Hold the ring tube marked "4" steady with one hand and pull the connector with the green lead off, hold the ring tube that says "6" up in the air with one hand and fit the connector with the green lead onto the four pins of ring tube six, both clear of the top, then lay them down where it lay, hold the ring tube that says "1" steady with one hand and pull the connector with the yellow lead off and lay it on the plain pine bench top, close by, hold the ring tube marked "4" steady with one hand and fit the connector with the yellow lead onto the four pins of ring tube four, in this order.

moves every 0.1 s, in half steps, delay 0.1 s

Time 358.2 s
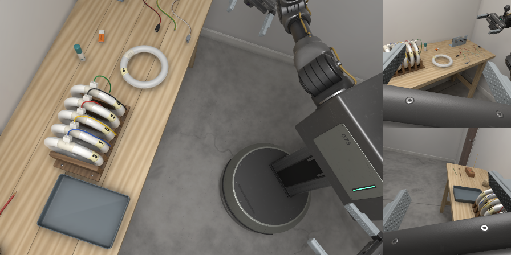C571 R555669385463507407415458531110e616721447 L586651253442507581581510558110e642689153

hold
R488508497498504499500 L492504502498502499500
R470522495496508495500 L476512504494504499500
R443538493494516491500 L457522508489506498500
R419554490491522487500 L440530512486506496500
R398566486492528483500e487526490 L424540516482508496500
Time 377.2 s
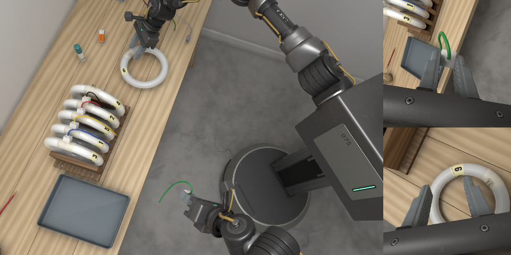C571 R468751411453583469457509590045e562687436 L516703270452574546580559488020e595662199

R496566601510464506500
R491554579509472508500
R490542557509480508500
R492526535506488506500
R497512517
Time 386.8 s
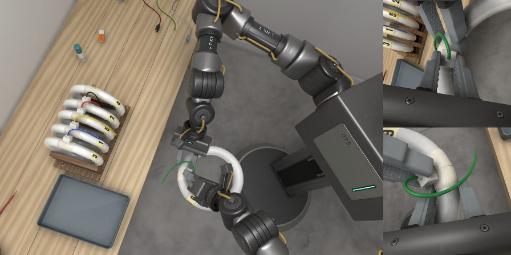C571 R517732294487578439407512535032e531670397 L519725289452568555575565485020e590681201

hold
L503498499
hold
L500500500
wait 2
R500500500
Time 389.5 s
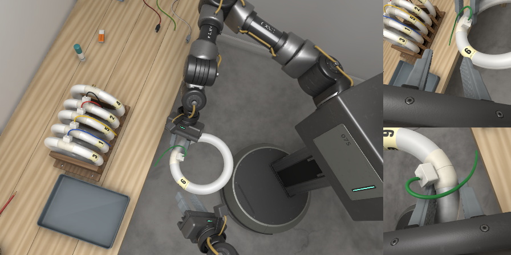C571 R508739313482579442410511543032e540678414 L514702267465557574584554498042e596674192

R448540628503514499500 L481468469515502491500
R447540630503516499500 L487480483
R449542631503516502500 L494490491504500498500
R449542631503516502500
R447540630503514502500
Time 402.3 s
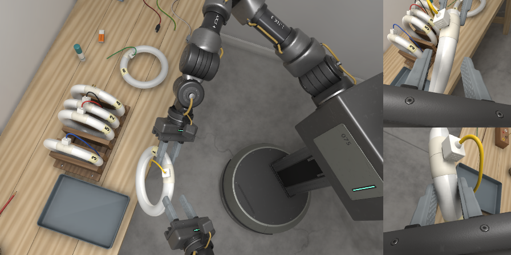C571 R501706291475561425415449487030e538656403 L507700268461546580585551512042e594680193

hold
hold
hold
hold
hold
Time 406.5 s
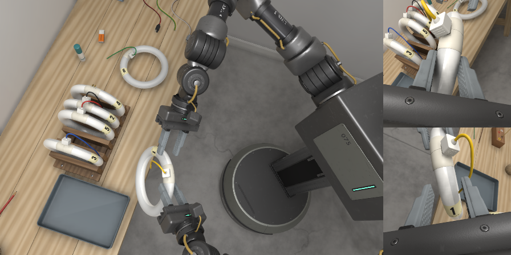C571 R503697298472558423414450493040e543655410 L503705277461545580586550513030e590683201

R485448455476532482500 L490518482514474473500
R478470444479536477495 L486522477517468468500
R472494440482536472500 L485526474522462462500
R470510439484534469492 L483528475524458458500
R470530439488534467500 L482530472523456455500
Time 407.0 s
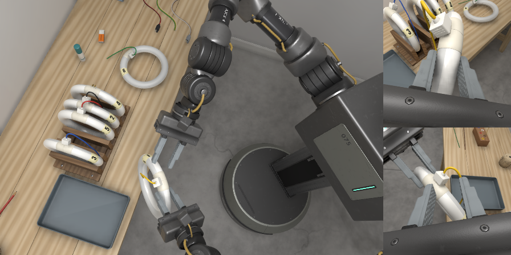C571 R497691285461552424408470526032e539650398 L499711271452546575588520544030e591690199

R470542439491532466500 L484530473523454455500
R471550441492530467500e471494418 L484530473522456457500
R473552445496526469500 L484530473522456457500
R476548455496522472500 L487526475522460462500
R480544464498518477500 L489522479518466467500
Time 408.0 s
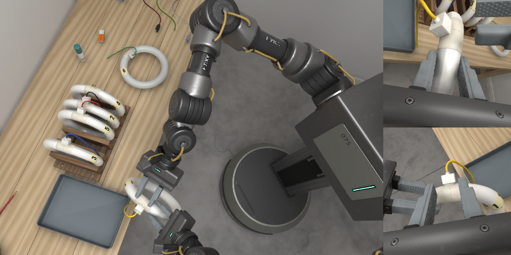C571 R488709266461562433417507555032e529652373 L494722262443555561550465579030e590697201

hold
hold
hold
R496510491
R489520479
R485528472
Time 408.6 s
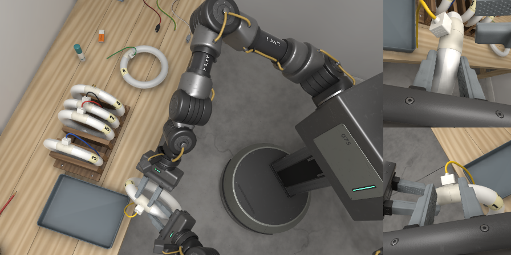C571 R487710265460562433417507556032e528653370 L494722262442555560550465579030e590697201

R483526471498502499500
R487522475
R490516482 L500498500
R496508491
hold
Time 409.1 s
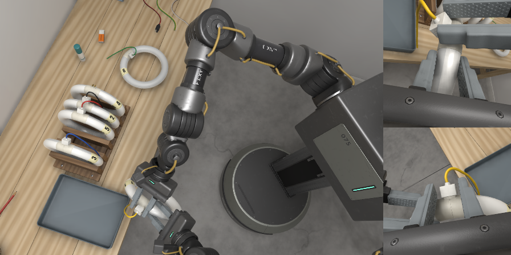C571 R483715259460562433418508556032e526656365 L494722262443555561550465579030e590697201

hold
R500500500500500500468
R500500500
hold
hold
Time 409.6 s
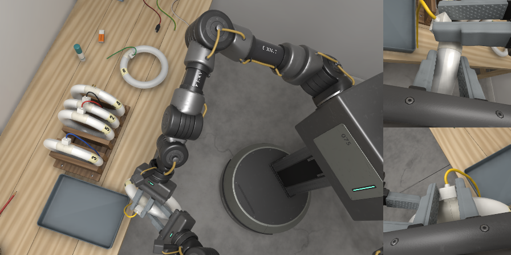C571 R483716259460562433418508556022e526657364 L494722262443555561550465579030e590697201

hold
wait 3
R496496495499498502500
R490490489499496502500
R483486485498496503500
R479484480
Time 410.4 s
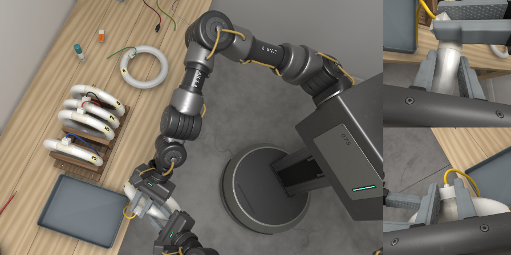C571 R482715258461562432416507554022e526657363 L493721261441555559549465580030e591697200

R476482478499502502500
R474482477500506500500
R487492487
hold
hold
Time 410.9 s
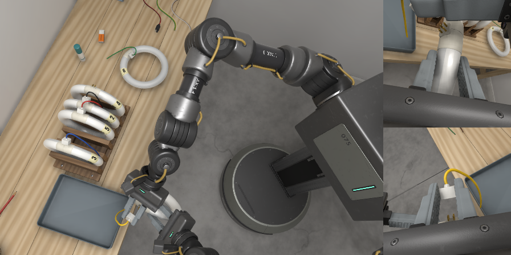C571 R478712254460562433418507556022e526656358 L494722262443555561550465579030e590697201

hold
R502498501
hold
hold
R502498501
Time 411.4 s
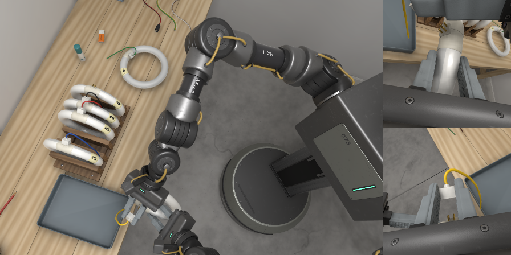C571 R478712254460562433418507556022e526656358 L494722262443555561550465579030e590697201

hold
hold
hold
hold
R502496501 L503498499
R507480511 L513498494497504505500
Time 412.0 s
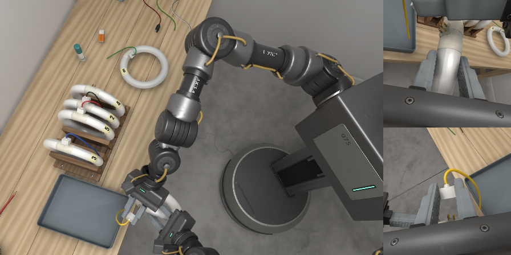C571 R478712254460562433418507556022e526656359 L494722262443555561550465579030e590697201

R507462526502502501500e512470522 L524498489492510509500
R490462557511508502500e520456529 L536498480489514514500
R468476589522514507500 L545494476487518518500e528518456
R450508615532522506500 L550492472483524523500
R442538627537530504500 L547490478481528526500
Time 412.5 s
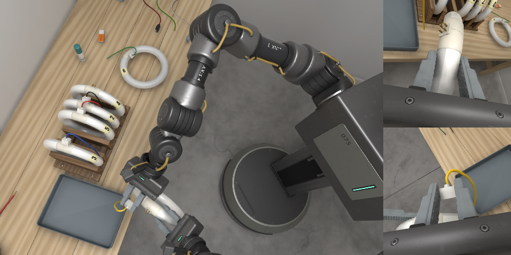C571 R475706267454567442421499562022e530647365 L501721258443554561561478576030e596700191

R447564634539534498500e497506508 L536484485483530527500
R462578632539536494500e492518502 L522480495486528527500
R480592627536538487500e483536497 L503474507490526524500
R497602621532540482500e482540491 L489472514494522520500
R513612612527540479500 L480474516498518515500
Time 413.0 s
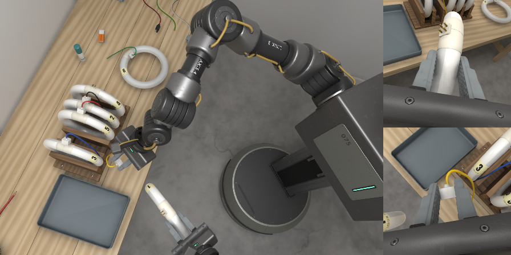C571 R466723299446582480441481579022e528653367 L507717256447550568580503561030e599698187

R527618604525540475500 L480480516500512512500
R537620592521540473500 L487488509
R543620579519538474500
R534616545513528480500
R519612514508518486500
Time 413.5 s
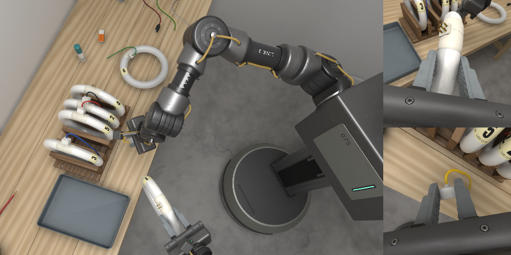C571 R473752322463592511465475590022e523666363 L504713259448547571583508555030e597695189

R504602486504510493500
R495594471
R492582467e493568462
R494570472
R496552483
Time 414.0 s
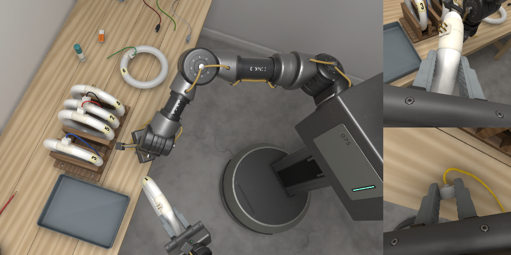C571 R473776318469594516469474592022e521683352 L504713258448547571583508555030e597695189

R497534493
R500516500
R501504498
L502498501
hold
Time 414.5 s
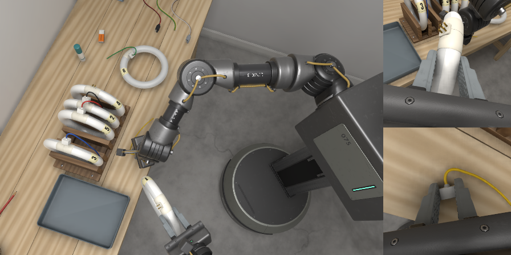C571 R473782316468594515469474592022e521686350 L504713259448547571583508555030e597695189

hold
R500500500500500500510
R500500500500500500506
hold
hold
R506488499
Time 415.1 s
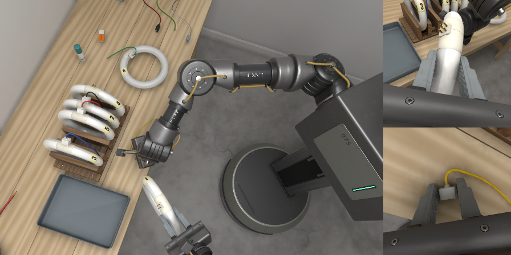C571 R473782316468594515469474592028e521686350 L504713259448547571583508555030e597695189

R512468496
R515442495499498502500
R517418499499492502500
R513398513500480504500
R505382529499466506500
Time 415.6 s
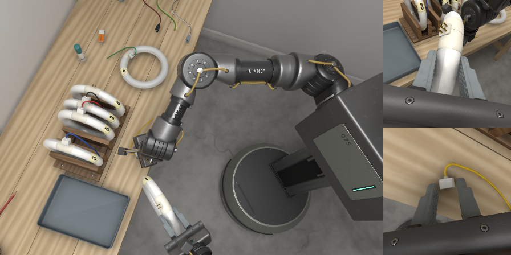C571 R476770315467593514466475591028e521675356 L504713259448547571583508555030e597695189

R499372539497454512500e523414606
R500368538495444516500
R510374525494440517504
R521384511491438518500
R532398494487438520514 L501500503498504503500
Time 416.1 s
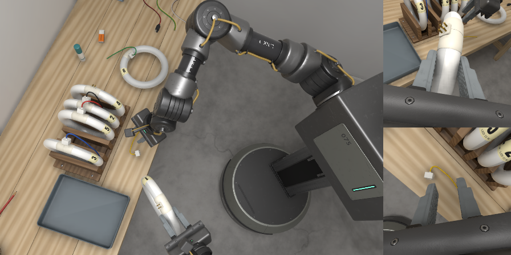C571 R477739323454588493434471569028e530659385 L504713259448547571583508555030e597695189

R540412480485438521500 L501504513495512508500
R551428468482438522500 L503506525490522515500
R557440458482438522500e537518577 L504508535486528522500
R566452447479440522500 L504510543480534528500
R574460435477442521500 L506514551478540531500
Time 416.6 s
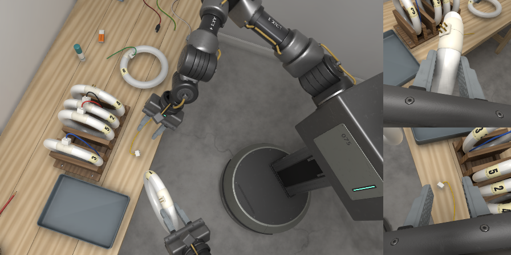C571 R489719316452575455413463531042e539661407 L505715264454547575589522540030e594693193

R576472432478444520500 L505512548478540531500
R571482436479450518500 L506510544480536528500
R561490444482460514500 L505510534483530523500
R548494457485470509500 L504508524489522517500
R530498471490482505500 L502504515494514510500
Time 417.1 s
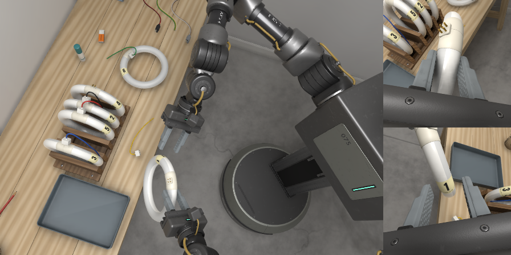C571 R506714301465559427413451502042e541669413 L506718275467551579588547506030e590687202

R514498485
Re502492501
R501500498500498500500
hold
hold
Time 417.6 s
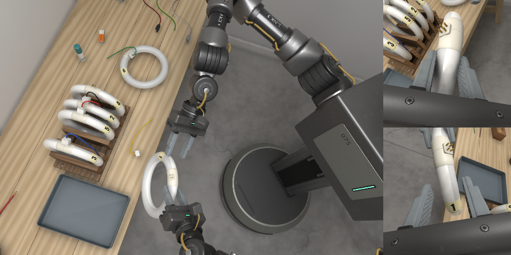C571 R508713299469556423414450498042e541669413 L506718276469552579587550502030e589686203

hold
hold
hold
R500502500
hold
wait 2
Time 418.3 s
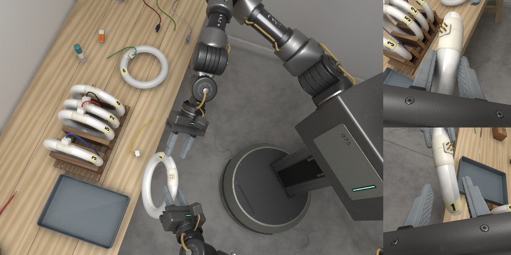C571 R508714299469556423414450498042e541669413 L506718276469552579587550502030e589686203

R496508488501500498500
R493518474
R488524467501500498500
R488524467
R491520473
R494516480
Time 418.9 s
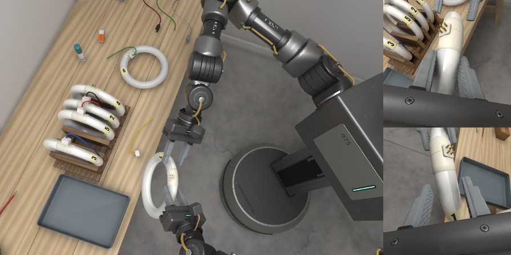C571 R506719292470557424413451497042e536669406 L506718276469552579587550502030e589686203

R496508488
hold
hold
R502500501500500500460
R502500501500500500460
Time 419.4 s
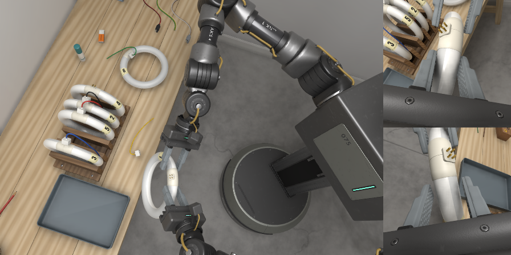C571 R505720290470557423413451498042e535670405 L506718276469552579587550502030e589686203

R502500501500500500460
R500498500500500500461
hold
hold
L500498500501500503510
R502500501
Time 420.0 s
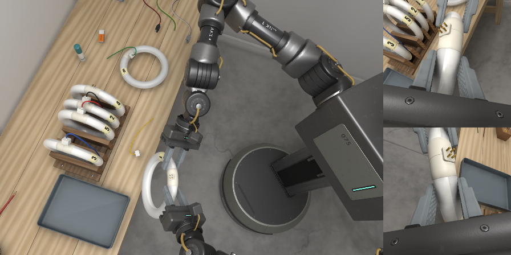C571 R505720290470557424413451498030e535670405 L506718276468552580587550502030e589686203

hold
L501500498500500500500
hold
hold
L502500501
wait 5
R500496500
hold
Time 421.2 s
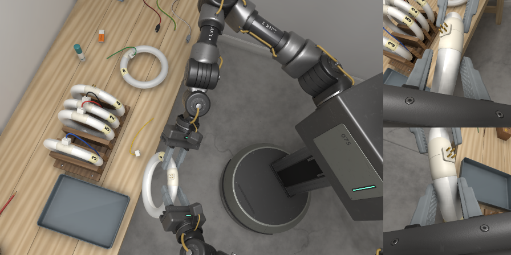C571 R505720290470557424413451498030e535670405 L506718276468552580586550502040e589687202

hold
hold
L507490485
L512480470
L519470455
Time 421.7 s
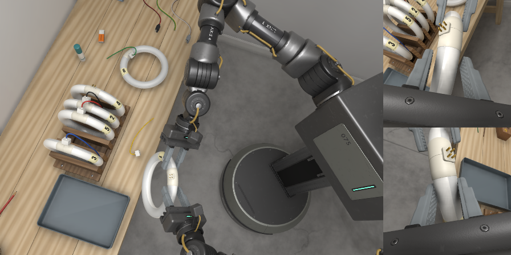C571 R505720291470557424413451498030e535670405 L507717274468552579586550502040e590686200

R501494498500502500500 L522466450500500500503
R493480503496510500500 L519468455
R481460507491522499500 L513478468
R467438515485534498500 L508490484
R456420517480544497500
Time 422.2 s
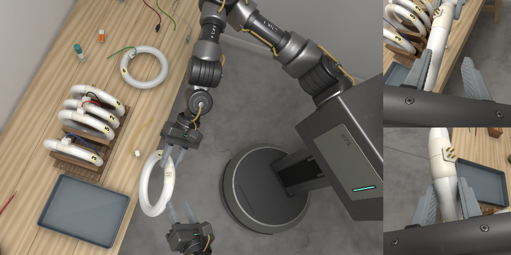C571 R501713292460554426413452512030e536668405 L511711265468552579586550502043e594682193

R444412522479554496500
R437410525477560495500e505444477
R431414528477562495500e502438466
R429424531477562495500e501436456
R422432534478564493500
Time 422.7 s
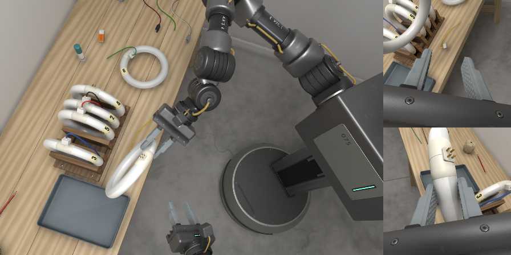C571 R485693298430544444429463560030e537655400 L511711264468552579587550502043e595682193

R420442537478564493500
R419450539479564492500
R415458541479564492500
R414468543480564490500
R413478545482564491500
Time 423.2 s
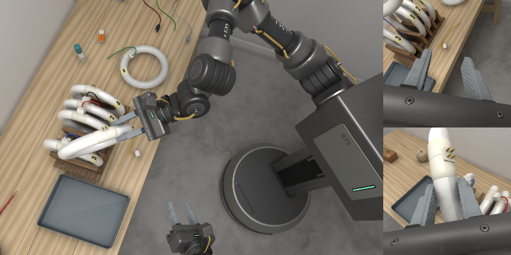C571 R465681308412543480470482593030e536643382 L511711264468552579586550502043e594682193

R410488545482564491500e494470400
R408496546481564488500e497476392
R410508545481562488500e491496386
R421528540482558487500
R457564523486540484500
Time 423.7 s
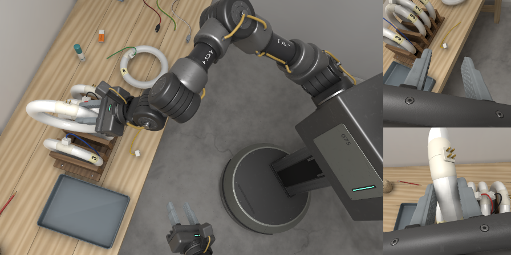C571 R443682319417553519521498598030e533641356 L511711264468552579586550502043e595682193

R494596506492520483500
R511616493494506482500
R509616489496500483500
R502616485495500485500
R495614485497500486500
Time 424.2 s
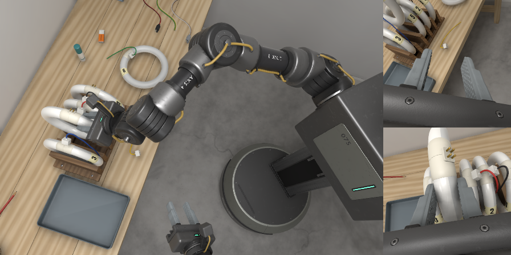C571 R442708318427565522529500596030e527654351 L511710265468552579586550502043e594682193

R486608492496500488500
R480596502496498491500
R478582510497500493500 L502498501
R476564511499500494500
R480548506
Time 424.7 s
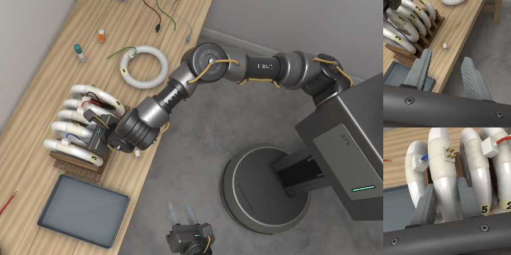C571 R437731319433572521529500596030e523667348 L510710265468552579587550502043e595682193

R485536505
R488528504
R490524505500500500500
R493514503
R497506501
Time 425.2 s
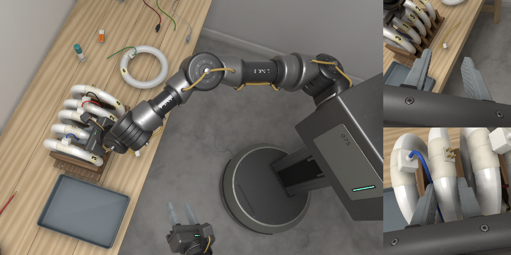C571 R434738319434572520529500596030e523673346 L511710264468552579587550502043e595682193

hold
hold
hold
R502498501
hold
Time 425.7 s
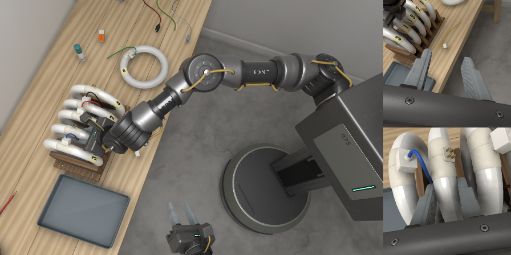C571 R434739319434572520529500596030e522673346 L511710264468552579587550502043e594682193

hold
R500498500500500500510
R500498500500500500508
hold
hold
R508490498
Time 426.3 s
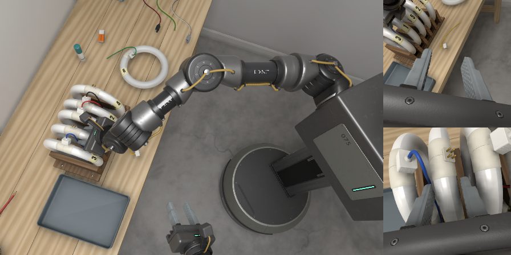C571 R434738319434572520529500596038e522673346 L511710264468552579586550502043e594682193

R520472494
R531448500
R532424513
R531424548
R533446591
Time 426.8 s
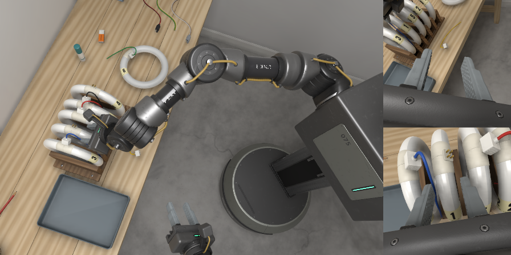C571 R440727321434572520529500596038e524664354 L511710264468552580587550502043e594682193

R535470625498500499483
R535482637497502501500
R533482632497502501475e531488632
R531484613e533492613
R527486590
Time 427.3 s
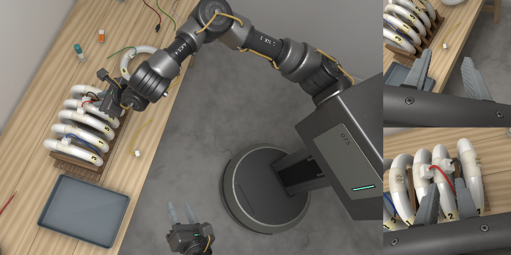C571 R448720350433572520530501596013e530659387 L510710265468552579587550502043e594682193

R520490567
R511496540
R503498518
hold
hold
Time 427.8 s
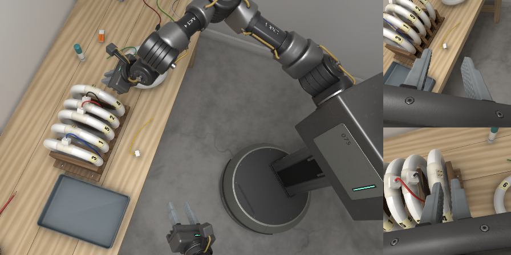C571 R451718362433572519529501596013e533660396 L511710265468552579587550502043e595682193

hold
R493520503
R482544506500500500509
R474558500
R471554489499500502525
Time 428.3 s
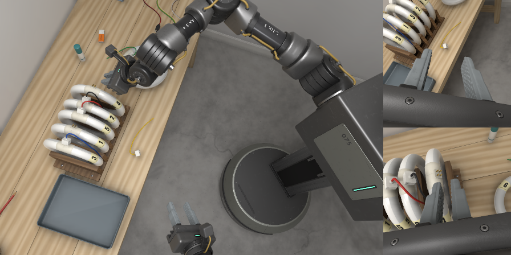C571 R449723363434572520530501595013e532664395 L511710264468552579586550502043e595682193

R476536471
R485520460
R498520466
R509536482
R508544495
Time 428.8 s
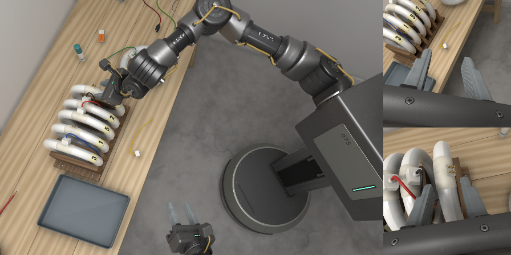C571 R445732356433572520530502595038e528667389 L511710264468552580586550502043e595682193

R503540502
R499524502
hold
hold
hold
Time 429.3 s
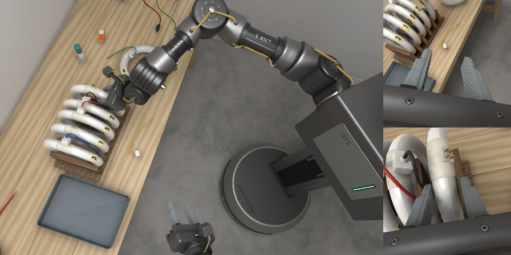C571 R446739356433572519530502595038e528670389 L511711264468552579587550502043e594682193

R502498501500500500463
hold
R500500500
hold
hold
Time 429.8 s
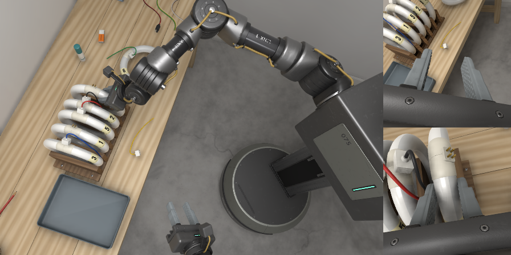C571 R446739356433572519530502595030e528670389 L511710264468552579587550502043e595682193

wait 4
R500502500
hold
hold
R508480498e504482500
R519456493
R533426488502500504500
R545410485503500507500
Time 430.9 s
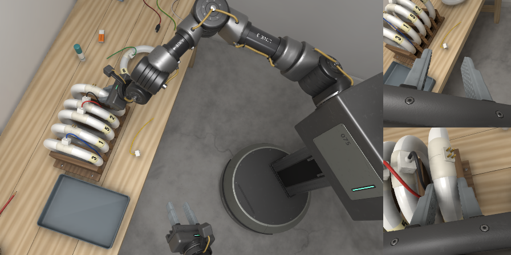C571 R448734355433572520530502596030e529666389 L510711264468552579587550502043e594682193

R554400485504500509500e521438504
R562400487504500512500e530416497
R574412499506500513500e539406501
R584420510506502513500e548402502
R589426508507502516500e555398492
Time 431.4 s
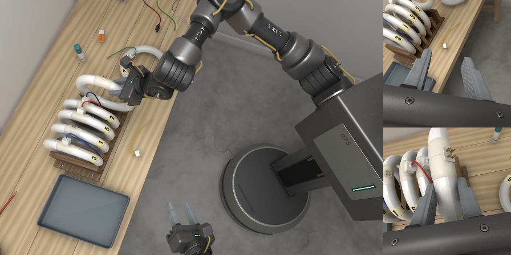C571 R463711353427564522529501596030e537646391 L510711264468552580587550502043e594682193

R588428498508498517500e560392472
R582438474509486515500e556406467
R572452448510472514500e543434477
R552478429512454507500e522476507
R531500420512442503500e501520540
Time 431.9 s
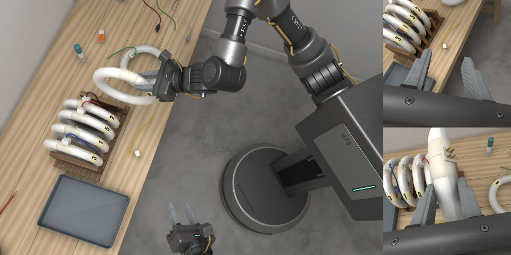C571 R483696347417553515517497599030e548628387 L511710264468552580586550502043e594682193

R520512418513434501500
R521516417513432501500e484570575
R525514414515432502500e478586576
R528514414514432504500e477600571
R529516416514432504500e482594562
